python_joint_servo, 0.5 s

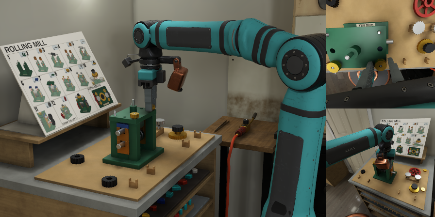R joints 28 -10 104 0 87 148, 491 -231 171, 0 0 -100, 7 -100 0, 34. Camera -54 1172 576, 33 -91 -27, -94 -34 0
arm.servo_j([0.491, -0.181, 1.811, -0.002, 1.513, 2.576])
arm.gripper.move(0.034)

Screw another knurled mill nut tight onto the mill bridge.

arm.servo_j([0.526, -0.163, 1.703, 0.001, 1.601, 2.375])
arm.gripper.move(0.037)
